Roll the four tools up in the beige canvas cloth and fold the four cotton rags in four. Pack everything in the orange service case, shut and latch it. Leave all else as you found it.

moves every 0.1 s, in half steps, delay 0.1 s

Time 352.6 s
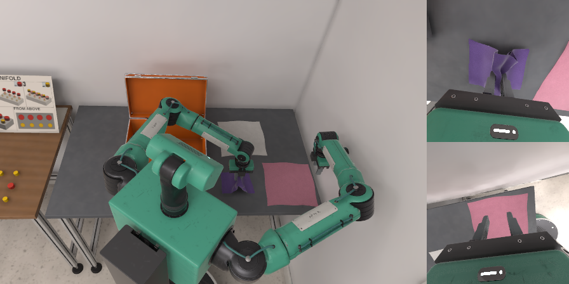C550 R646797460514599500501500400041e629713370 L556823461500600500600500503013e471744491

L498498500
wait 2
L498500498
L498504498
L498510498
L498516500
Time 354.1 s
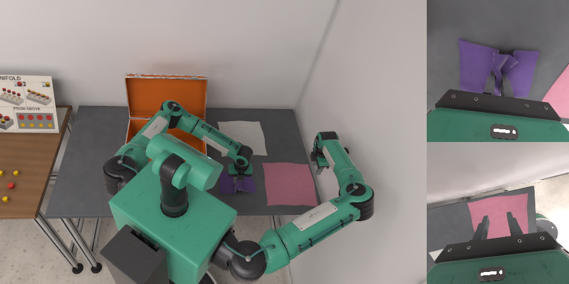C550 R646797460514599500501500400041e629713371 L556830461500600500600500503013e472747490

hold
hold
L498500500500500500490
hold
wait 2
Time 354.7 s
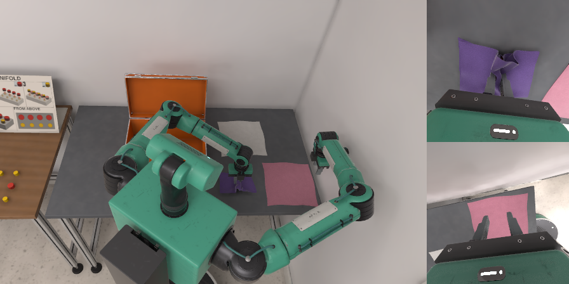C550 R646797460514599500501500400041e629713371 L557830461500600500600500503012e472747490

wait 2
L494498498500500500510
L492496498500500500513
L490496500
L490496500
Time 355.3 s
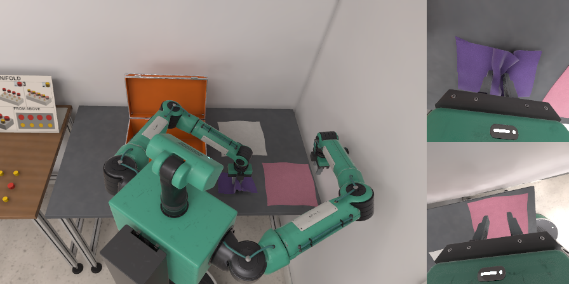C550 R646797460514599500501500400041e629713371 L556830460500600500600500503025e472747490

L492500500
L496506500
L498510498
L498510498
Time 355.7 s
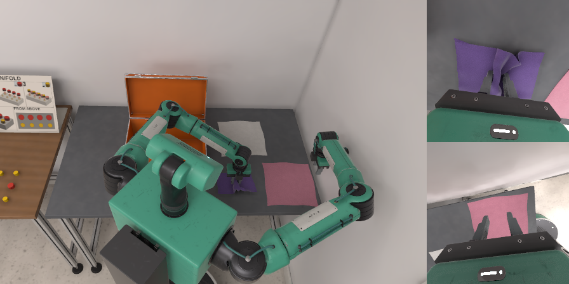C550 R646797460514599500501500400041e629713371 L555831461500600500600500503024e471747491

hold
L498510498500500500494
L500510498
L502510498500500502495
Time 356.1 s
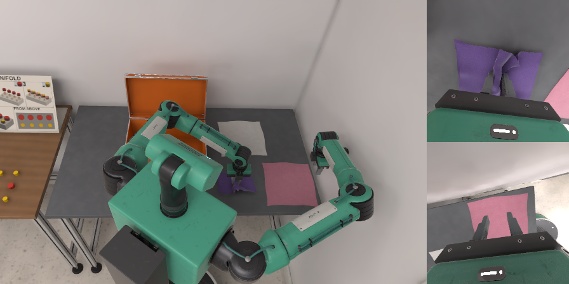C550 R646797459514599500501500400041e629713371 L555831461501600500600499503019e471748491

L502510498
L502510498
hold
hold
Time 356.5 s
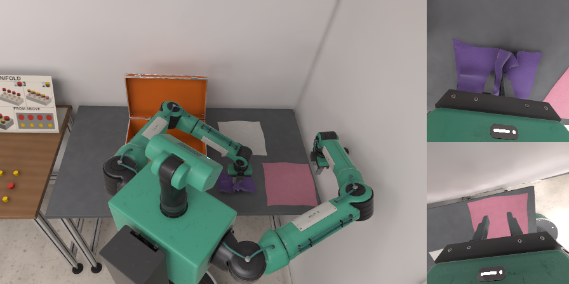C550 R646797459514599500501500400041e629713371 L556831461500600501600500503015e472748490

hold
L498510500498500500496
hold
L498510500500500500500
hold
L498510498500500500497
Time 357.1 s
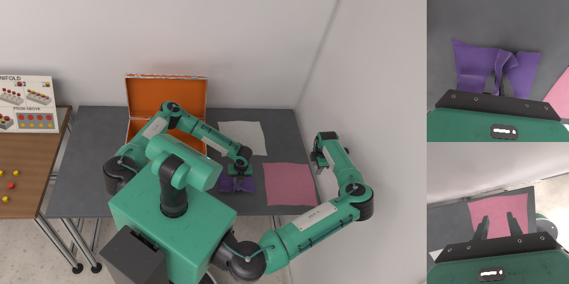C550 R646797459514599500501500400041e629713371 L556831461501600500600499503014e472748490

L498510498500500500497
L498510500500500500497
L498510500500500500506
hold
hold
L498508498500500502510
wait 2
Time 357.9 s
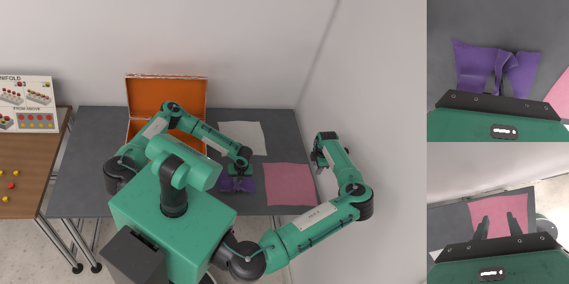C550 R646797460514599500501500400041e629713371 L556831461500600500600500503021e472748490

hold
L496508500500500500510
hold
hold
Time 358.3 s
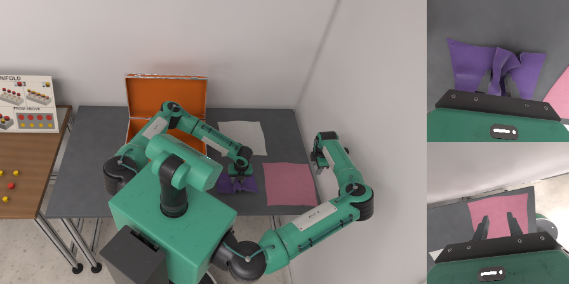C550 R646797459514599500501500400041e629713371 L556831461501600500600499503032e472748490

hold
L496508498500498500510
hold
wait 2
L498508498498500502510
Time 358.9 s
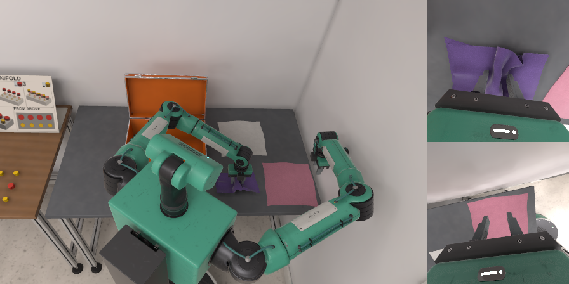C550 R646797460514599500501500400041e629713371 L556831461501600501600499504042e472748490

hold
hold
hold
L496508500500500500510
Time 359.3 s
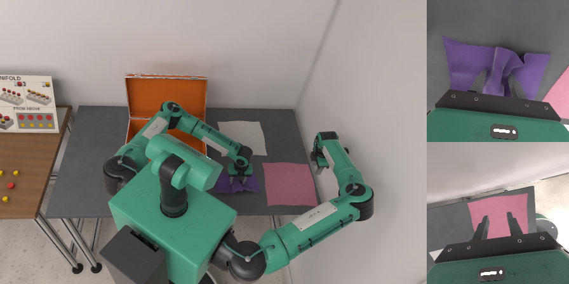C550 R646797460514599500501500400041e629713371 L557831461501600500600499503051e472748490

hold
hold
hold
L496508498500500500510
hold
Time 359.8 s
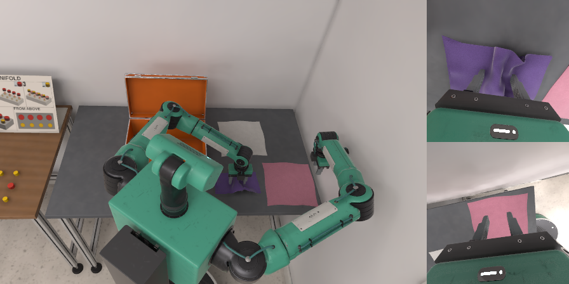C550 R646797459514599500501500400041e629713371 L557831461501600500600499503060e472748490

hold
hold
L496508498500500500510
hold
hold
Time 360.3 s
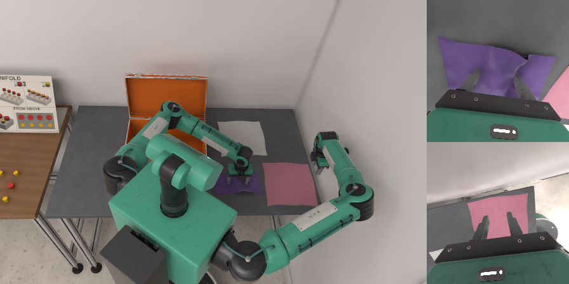C550 R646797459514599500501500400041e629713371 L557831461501600500600499503079e472748490

hold
L496508500500500500510
hold
hold
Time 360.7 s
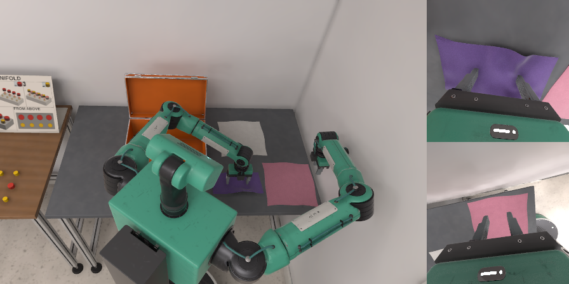C550 R646797459514599501501500400041e629713371 L557831461500600500600500503088e472748490

hold
L494506498500500500510
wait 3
L496504498
L496500498
L496492500500500500497
